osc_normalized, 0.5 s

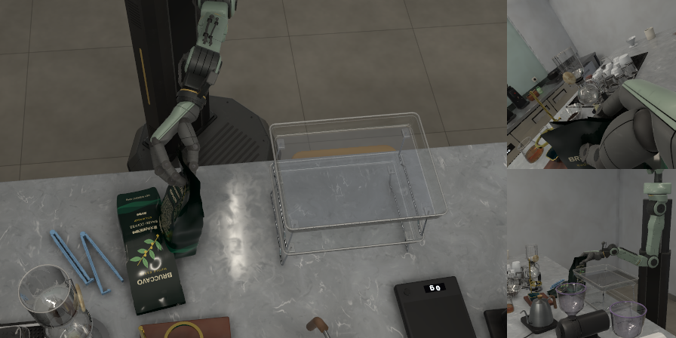R 407 -500 239, 79 -44 -42, -48 -88 0, 1, tips 20 47 147, 27 67 149, 6 68 149, -16 65 146. Camera 937 -1002 1483, -30 42 -86, 78 62 4

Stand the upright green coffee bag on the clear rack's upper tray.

[0.028, -0.044, 0.231, 0.000, 0.000, 0.000, 1.00, -0.003, 0.010, -0.002, 0.002, -0.007, 0.002, -0.001, -0.007, 0.000, -0.003, -0.019, -0.004]
